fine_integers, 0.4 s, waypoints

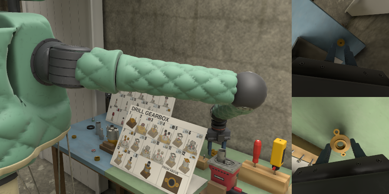R 726 -508 47, 0 0 -100, 68 -74 1, 56. L 912 312 50, 0 0 -100, 96 28 0, 25. Base. Camera -546 -954 762, 78 53 -32, 57 -82 1
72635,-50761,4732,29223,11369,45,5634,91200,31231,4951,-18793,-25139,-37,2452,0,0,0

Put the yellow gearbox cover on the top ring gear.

72386,-36671,14072,28728,12524,20,4665,91227,31276,4925,-18795,-25142,-34,2452,-9,-1,-2
